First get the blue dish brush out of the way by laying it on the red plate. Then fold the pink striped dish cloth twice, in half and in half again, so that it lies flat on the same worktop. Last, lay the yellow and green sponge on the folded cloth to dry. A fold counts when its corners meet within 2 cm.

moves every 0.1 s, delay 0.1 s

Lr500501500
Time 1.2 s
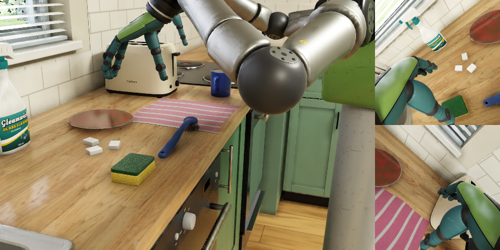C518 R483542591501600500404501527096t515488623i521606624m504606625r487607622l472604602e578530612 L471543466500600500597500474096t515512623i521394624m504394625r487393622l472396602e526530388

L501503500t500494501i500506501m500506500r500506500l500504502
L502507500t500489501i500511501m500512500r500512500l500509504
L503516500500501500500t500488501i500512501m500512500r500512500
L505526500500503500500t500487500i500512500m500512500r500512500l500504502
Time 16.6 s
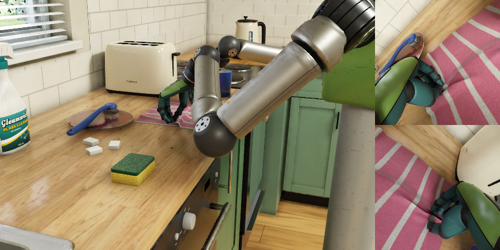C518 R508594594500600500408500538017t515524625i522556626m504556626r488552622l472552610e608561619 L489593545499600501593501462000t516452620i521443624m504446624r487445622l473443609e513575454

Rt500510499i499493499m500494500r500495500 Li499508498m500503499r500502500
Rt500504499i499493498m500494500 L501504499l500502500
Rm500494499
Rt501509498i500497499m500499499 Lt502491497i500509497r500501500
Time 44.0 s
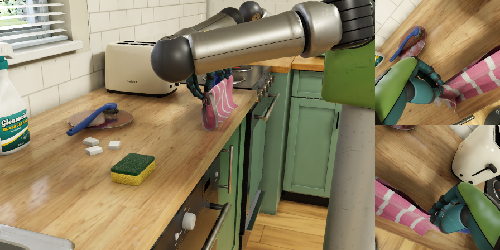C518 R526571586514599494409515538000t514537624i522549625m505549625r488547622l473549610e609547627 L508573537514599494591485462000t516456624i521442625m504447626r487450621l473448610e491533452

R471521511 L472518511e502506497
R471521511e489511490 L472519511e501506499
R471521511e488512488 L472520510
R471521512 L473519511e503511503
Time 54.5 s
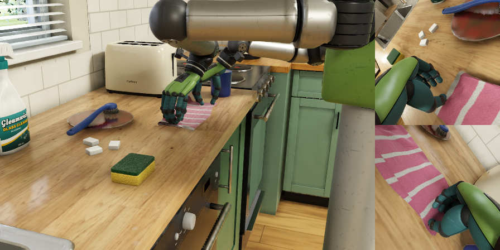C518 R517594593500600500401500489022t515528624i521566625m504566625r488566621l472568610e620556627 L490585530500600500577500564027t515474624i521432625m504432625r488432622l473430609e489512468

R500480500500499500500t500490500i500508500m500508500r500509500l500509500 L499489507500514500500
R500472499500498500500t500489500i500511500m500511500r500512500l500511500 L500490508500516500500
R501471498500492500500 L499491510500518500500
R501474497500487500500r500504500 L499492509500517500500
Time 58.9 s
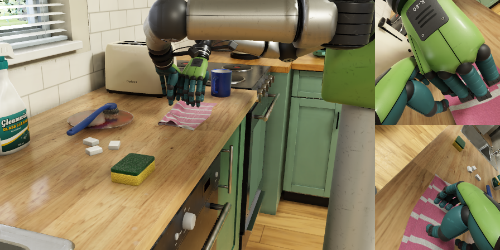C518 R508585564500600500470500405046t515516624i521577625m504577625r488578621l472579610e590550615 L489585571500600500470500405046t515483624i521422625m504423625r487422622l473420609e489516467

hold
hold
L500501500
R500504500 L500504500499500500500
R500509501 L500509500
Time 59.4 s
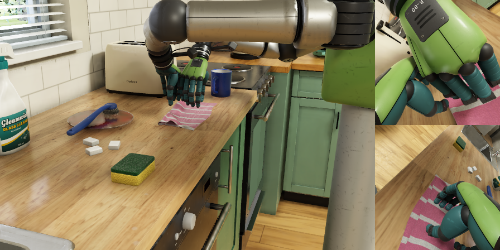C518 R508586564500600500470500405046t515516624i521577625m504577625r488578621l472579610e590551615 L489586571500600500470500405046t515483624i521422625m504423625r487422622l473420609e489516468

R500514501 L500514500499500500500
R501516501 L500516500498500501500
R501515501501500500500 L501514500
R500512501 L501511501
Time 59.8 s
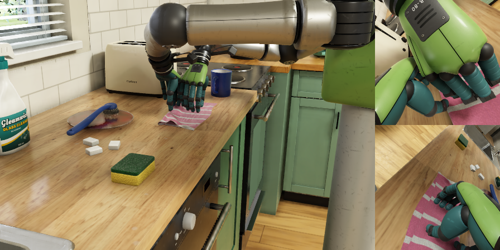C518 R509591564500600500470500405046t515516624i521577625m504577625r488578621l472579610e591553614 L489591571499600498470498405046t515483624i521422625m504423625r487422622l473420609e489519469

R500508500 L499508500
R500505500 L499507499499500500500
R500505500 Li499499501
hold
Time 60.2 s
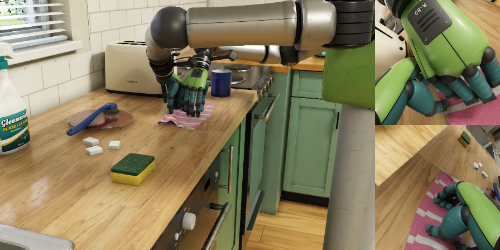C518 R508594564499600500470500405046t515516624i521577625m504577625r488578621l472579610e591554613 L489593571500600499469499405045t515484624i521424625m504423625r487422622l473420609e489520470

R500505501 L499505498
Li499498501
Rt500501500 L499506499
hold
Ri500501501
hold
Li500497500
Rt500502500i500502500m500501500
hold
R500504501500500499500 L499505498501500500500i499497501
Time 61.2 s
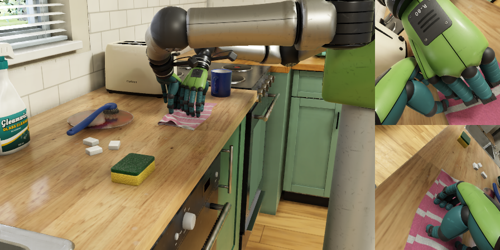C518 R508594564499600500470500405046t515516624i521577626m504577625r488578621l472579610e591554613 L489593571500600499469499405045t515484624i521424625m504423625r487422622l473420609e489520470

R500504501499500500500 L499505498502500499500i499496501
R500504500499500500500
L499505499500499500500
R500505500
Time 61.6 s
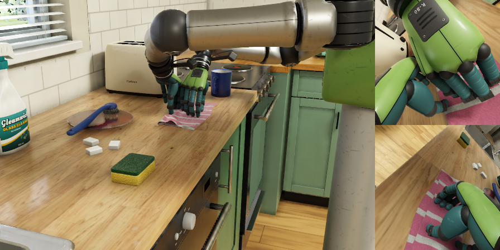C518 R509594564500600499470499405046t515516624i521578625m504578625r488578621l472579610e592554614 L489593571501600502470502405046t515484624i521423626m504423625r487422622l473420609e489522468

hold
L499505500
Lt501500501i500497500
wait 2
Rm500499500
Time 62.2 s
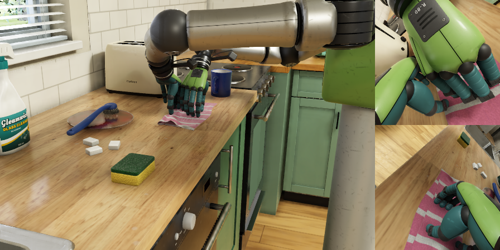C518 R509594564500600500470499405046t515516624i521578625m504578625r488578621l472579610e592554613 L489593571501600502470502405046t515483625i521422625m504423625r487422622l473420609e489521468

hold
Rt500506500i500495500m500495500r500495500l500496500 Lt500494500i500505500m500506500r500506500l500506500
R500504500t500511500i500489500m500490500r500489500l500491500 Lt500489500i500511500m500511500r500511500l500511500
R500504500500500499500t500506500i500497500m500499500r500495500l500495500 Lt500494499i500503500m500501500r500506500l500506500
Rt501514497i500493498m500498499r500496500l500495499 Lt501485497i500508499m500502499r500505500l500505500
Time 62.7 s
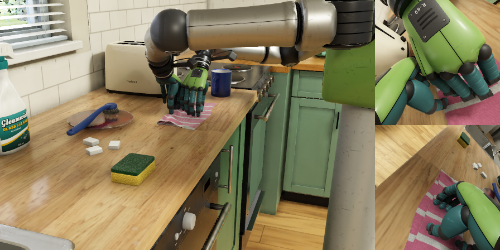C518 R508594564500600500470500405035t515522625i521571626m504571625r488570621l472572610e591554613 L489593571501600502470502405033t515477625i521428626m504430625r487430622l473429609e489521468

R500505500500500500500t502522494i500489497m500495498r500496500l500495499 Lt502478494i500512497m500505498r500504500l500504500
Rt502522494i499488498 Lt502479494i500513497
Rt502514496l500498500 Lm500505499r500503500l500503500
Rt501506498i500494499m500497500r500497500l500497500 Lt501493498i500506499m500504500r500503500l500503500
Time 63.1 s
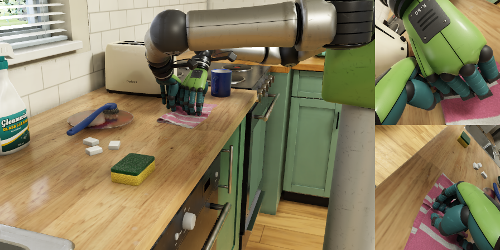C518 R508594564500600499470499405006t517543619i520562623m504566623r488566621l472568609e591555613 L489593571501600502470502405005t516457619i521438623m504435623r488434622l473432609e489522468

R501503501t500503500i500495499m500496500r500496500l500497500 Lt500497500r500503500l500503500
Rt500501501i500497500l500497500 Lt500499500r500503500l500503500
Rt500499502m500498501r500497500l500497500 Lt500502501i500503500r500503500l500503500
Rt499496502i500499501r500497500l500497500 Lt499505502i500501501m500500501r500503500l500503500
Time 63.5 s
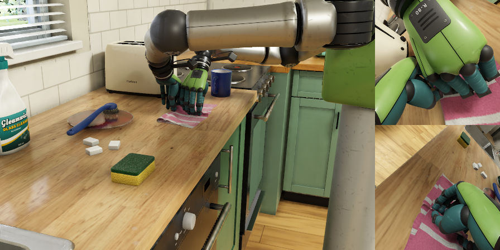C518 R508594564499600499470499405002t517544620i520559623m504562623r488562621l472564609e592555613 L489593571501600502470502405004t516457620i521439623m504438624r488438622l473436609e489522468

Rt499495502i500500501r500497500l500496500 Lt499507503i500500501
Rt499494503i500501501m500500501r500497500 Lt499506503i500499501r500502500
Rt499494502 Lt500505502l500501500
Rr500498500l500499500 Ll500501500
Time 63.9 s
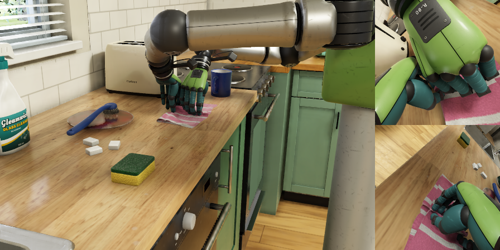C518 R508594564499600499470499405008t515538623i520559624m504562625r488558621l472560609e592555613 L489593571501600502470502405011t515464623i521439624m504438624r488441622l473439609e489522468

Rt500496501l500498500 Lt500503501r500501500l500502500
Rt500498501 Lt500501501
R500505501t501504499i500498500m500498500 L500505498t500495499i500502500m500502500
R500505501499500500500t501511496i500494498m500496499 Lt501487495i499506498m500504499r500501500
R500504500t502515494i500492497m500495498 Lt502483493i499509497m500505498
R500504500i500493498m500496499r500499500 L499505499m500504499r500501500l500501500
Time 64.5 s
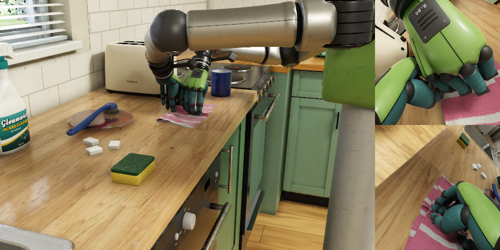C518 R508594564499600498470498405001t516542621i521557624m504559624r488557621l472559609e592555613 L489593571501600502470502405001t516457621i520441623m504440624r488442622l473440609e489522468

L499505499t501490496r500501500
R501505500i500493498
Rt501512495i500493498m500497499r500499500l500499500 Li500508498
Ri500493498 Lm501503499
Rt501513495 Lr500501500
Ri500492498r500499500l500499500 L499506498t501489496l500501500
Rm500497499 Lm500503499
Rm500496499
Rt501514495i499492497r500499500l500499500 Li500509498m500504499
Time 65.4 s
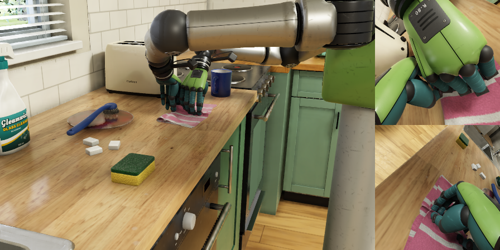C518 R508594564499600498470498405000t516542622i521557625m504557624r488554622l472556609e592555613 L489593571501600502470502405000t516457621i521442624m504442624r488445622l473443609e489522468

Lr500501500
Ri499491497r500499500l500499500 Ll500501500
Rt501515494m501496499 Lt502488495i499509497m500504499
Rr500499500l500499500 Lr500501500l500501500
R500505501 L500506498
R500502501m500495498 L499503498m500504498
R500498500r500499500 L499499498t502487495
R501490500 L499492499
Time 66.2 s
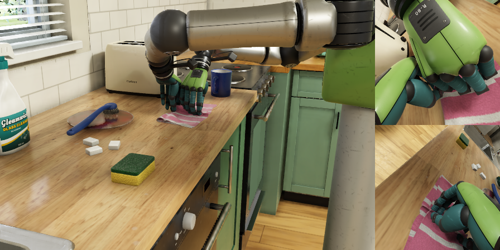C518 R508594564499600498470498405000t516542622i521557625m504557625r488553622l472555609e592555613 L489593571501600502470502405000t516457622i521442624m504442624r488445622l473443609e489521468

R501481500t501515494i500489496l500499500 L500483499
R500476500 L500478500i500510497r500501500l500501500
R500477500 L500478500m500504499
R500482500r500499500 L500483500
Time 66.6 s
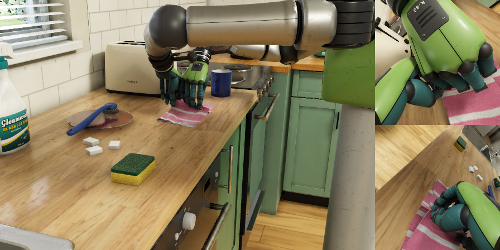C518 R508586564499600498470498405000t516542623i521557625m504556624r488553622l472554609e591551615 L489586571500600501470501405000t516456622i521441625m504443624r488446622l473444609e489517466

R500488500 L500489500t502487495i499511496l500501500
R500495500t501516493
L500498500m501503499r500501500
R500500500 Lm501504499l500501500
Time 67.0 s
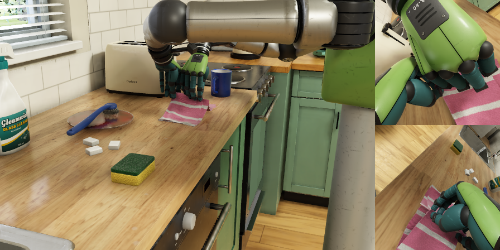C518 R508582564499600498470498405000t516542623i521557625m504556624r488552622l472554609e590550615 L489582571500600501470501405000t516456622i522441625m504444624r488446622l473445609e489516466

hold
Lt502486494
L500501500i499512496
R500504500 L500504500e500499501
R499508499 L500509499e500501501
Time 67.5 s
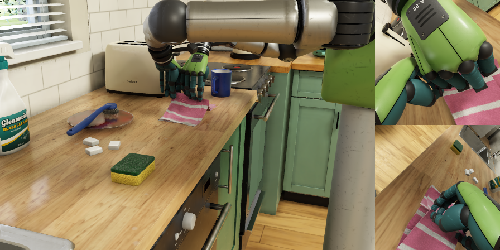C518 R508582564499600498470498405000t516542623i521557625m504556624r488552622l472554609e590550615 L489582571501600501470501405000t516456622i522442625m504445625r488447622l473446609e489516466

R499515498 L499515498r500501500e500506501
R499520497 L499520498e500511500
R499519498 L499518498e500510500
R499513499 L499513498e500507500
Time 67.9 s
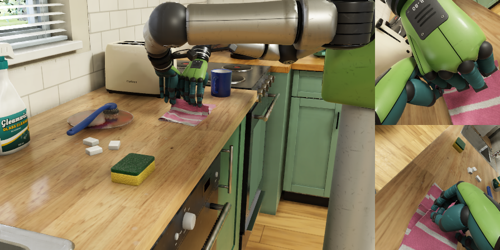C518 R508589563499600498470498405000t516542623i521557625m504556624r488552622l472554609e590553613 L489589570501600501470501405000t516456622i522442625m504445625r488448622l473446609e489520466

R500506499t500509496i499493497m500499499r499504500l500503501 L499507499t501492497i499507497m500501499r500496500l499497500
R500502500t499495500i499503499m500506500r500509500l499508501 Lt500506500i499498499m500493500r500491500l498490501
R500500500t499485502i500510500m500511501r500514500l499513500 Lt499517502i499491500m500488501r500486500l500487500
Rt499482502i500511501m500511501r501509500l500512500 Lt499519503i499490501m500488501r500491500l500489500
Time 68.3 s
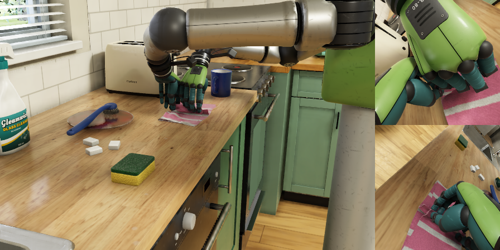C518 R508591563499600498470498405003t516541622i521558624m504560624r487558621l472560610e591554613 L488591570501600501470501405002t516458622i521441625m504441624r488442621l471439610e489520466

Rt499487502m500507501r500509500 Lt499514502i500492501r500491500l501492499
Rl501504500 Li500497500
Rt500499500 Lt500501500r500497500
Rr500501500
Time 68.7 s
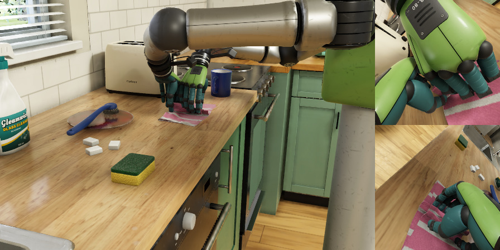C518 R508591563499600498470498405028t515526624i521568625m504569626r488569622l473570609e591554613 L488591570501600501470501405028t515475625i521432625m504431625r488431622l473429609e489520466

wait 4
R500496500 L500496500
R500490500 L500491500
R501483503 L499483498
R502479508 L497478494500501500500
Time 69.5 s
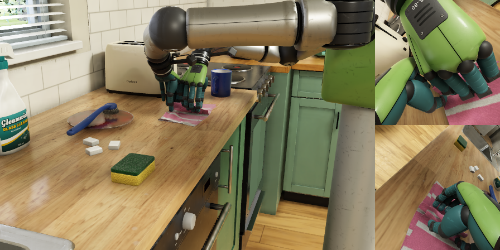C518 R508588563499600498470498405028t515526624i521568625m504569626r488569622l473570609e590553614 L488589569501600501470501405028t515475625i521432625m504431625r488431622l473429609e489519465

R506486523501501499500 L492484481500502500500
R510496537501502499500 L489494466499503500500e500495471
R512503540 L500501462499503500500
R511504535501502500500 L515504467
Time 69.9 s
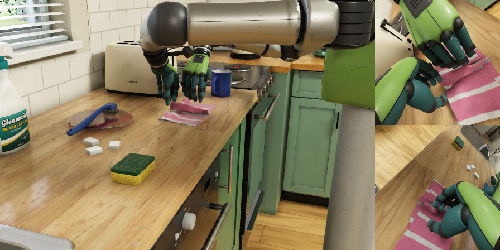C518 R511584574500600499468499405028t515526624i521568625m504569626r488569622l473570609e596550619 L485583559500600501467501406028t515475625i521431625m504431625r488431622l473429609e489516454

R507503524e512496510 L524506474
R504501516 L525505480
L520503487
R500500502 L513502492
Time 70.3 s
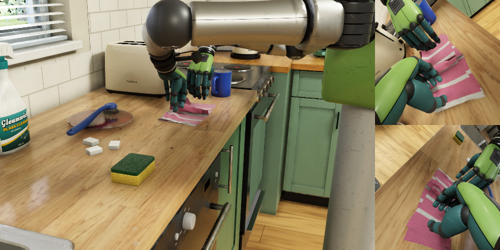C518 R514585584500600500467500406028t515526624i521568625m504569626r488569622l473570609e600549622 L494585549500600501466500406028t515475625i521431625m504431625r488431622l473429609e490516445

L506501496
hold
hold
hold
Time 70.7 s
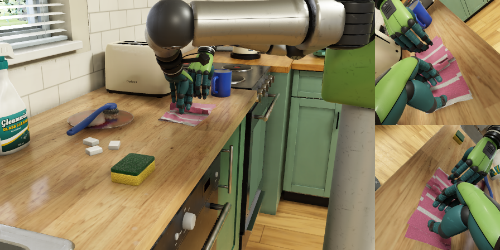C518 R514585584500600500467500406028t515526624i521568625m504569626r488569622l473570609e600549622 L497585547500600500466500406028t515475625i521431625m504431625r488431622l473429609e490515444

R500502500 L500502500
R500506500 L500506501
R500511500 L500510501
R500515500 L501513501
R500516500 L501513501
